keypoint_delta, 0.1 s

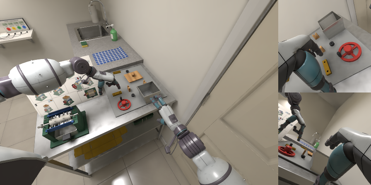R 100 565 364, -33 64 69, -27 -77 58, 119, tips 21 -13 152, 30 129 154, 6 129 155. L -200 569 529, 0 100 -1, -90 0 -43, 74, tips 22 6 153, 22 -122 155, 9 -54 92. Base. Camera 1546, 0 75 66, 100 0 0

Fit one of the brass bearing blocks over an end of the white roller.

R500500500500500500500500500t500501500i500499500m500500500 L524528525496500500504500504i500500500m500500500 B500500500
